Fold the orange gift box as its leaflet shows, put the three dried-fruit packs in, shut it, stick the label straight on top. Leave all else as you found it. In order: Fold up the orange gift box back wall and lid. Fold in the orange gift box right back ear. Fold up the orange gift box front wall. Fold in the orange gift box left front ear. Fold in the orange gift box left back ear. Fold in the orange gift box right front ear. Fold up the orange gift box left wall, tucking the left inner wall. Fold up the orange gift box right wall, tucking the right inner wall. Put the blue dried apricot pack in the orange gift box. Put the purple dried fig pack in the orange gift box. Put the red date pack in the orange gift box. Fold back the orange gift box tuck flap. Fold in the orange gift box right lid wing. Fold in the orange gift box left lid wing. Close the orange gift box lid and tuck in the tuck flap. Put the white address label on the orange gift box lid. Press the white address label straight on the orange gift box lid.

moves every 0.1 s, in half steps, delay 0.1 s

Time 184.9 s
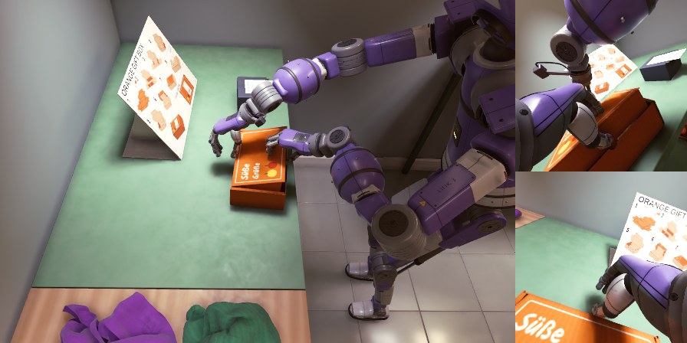C550 R490717450495596474401500517029t513521625i521566626m504566626r488566621e580662499 L533713447473594520586533461045t516481624i521421626m504420625r487425622e585669354

R498478499t502507499 L506514500
L502508499497500495500
Li499500500
Lm501505499
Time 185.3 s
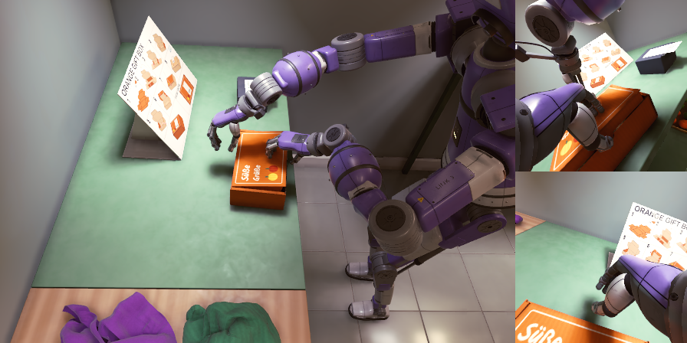C550 R489712450495596474401500517024t514527625i521566626m504566626r488566621e579659500 L534716447479596516588526460051t515486624i522421625m504418626r487421622e583668355

L500500500500500500500
Lm501506499
Lm500505500
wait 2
L504510499499500498500
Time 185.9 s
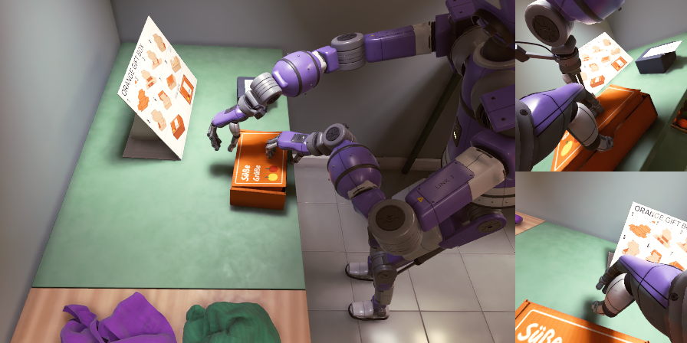C550 R489712450495596474401500517023t515528624i521566626m504566626r488566621e579659500 L534716447479596516588526460050t515486624i521421625m504421625r487420622e583668356

R502500501 L508518500496500493500
L510524501495500490500
L508524500495500490500
L508520500
